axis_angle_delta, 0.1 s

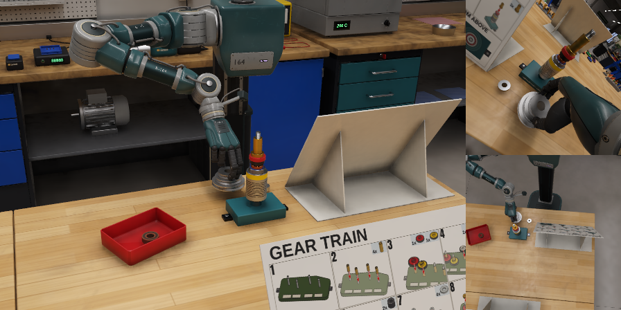R 427 -126 934, 1 0 -100, 97 24 1, 48, tips 15 15 124, 24 79 125, 6 78 125, -10 41 57, -21 41 52. Base. Camera 1736 -421 1583, -89 21 -41, 22 97 1

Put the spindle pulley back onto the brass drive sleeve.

position: 0.6 0.3 5.0; rotation: -0.64 -0.10 0.76 0.7; gripper: 3.4; thumb: 0.2 2.6 -0.6; index: -0.1 -1.5 -0.3; middle: 0.1 -1.3 -0.3; ring: -0.1 0.1 -0.1; little: 0.0 0.1 -0.1
base: 0.0 0.0 0.0
